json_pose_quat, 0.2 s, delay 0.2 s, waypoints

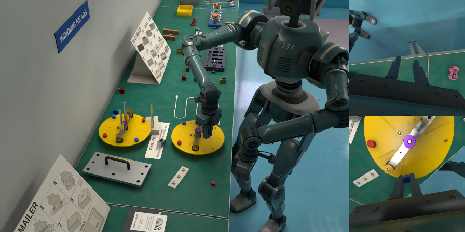R 472 -4 114, 0 0 -100, -99 -13 0, 17. L 542 283 116, 0 1 -100, 91 41 0, 32. Base. Camera 1313 894 1135, -47 -64 -60, -80 60 0
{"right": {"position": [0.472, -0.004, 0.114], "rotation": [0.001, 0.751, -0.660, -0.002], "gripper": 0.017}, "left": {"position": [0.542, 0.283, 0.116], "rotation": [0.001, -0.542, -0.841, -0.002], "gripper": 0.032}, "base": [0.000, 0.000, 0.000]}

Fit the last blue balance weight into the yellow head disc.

{"right": {"position": [0.461, 0.018, 0.090], "rotation": [0.001, 0.760, -0.650, -0.002], "gripper": 0.000}}
